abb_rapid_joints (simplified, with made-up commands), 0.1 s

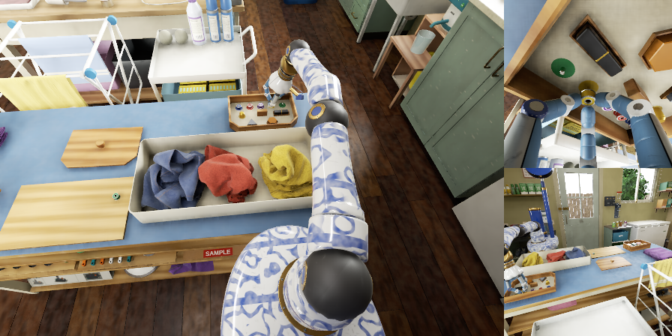R joints 16 82 49 27 -35 66 -107, 773 -9 41, 23 25 -94, -30 94 17, 12, tips 0 -17 146, 16 9 146, -6 3 142. Torso joints 527. Base. Camera 9 144 738, 54 -5 -84, -10 -100 0
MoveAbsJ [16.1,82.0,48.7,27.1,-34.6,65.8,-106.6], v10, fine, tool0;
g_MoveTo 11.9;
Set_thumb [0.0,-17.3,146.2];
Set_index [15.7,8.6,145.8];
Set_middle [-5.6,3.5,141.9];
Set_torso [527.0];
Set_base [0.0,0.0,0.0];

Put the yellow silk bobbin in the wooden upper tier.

MoveAbsJ [15.1,83.1,48.6,24.5,-34.4,66.9,-107.2], v150, fine, tool0;
g_MoveTo 0.0;
Set_thumb [0.0,-10.3,142.9];
Set_index [8.2,0.2,140.9];
Set_middle [-5.5,3.5,141.9];
Set_base [-0.1,0.2,0.0];
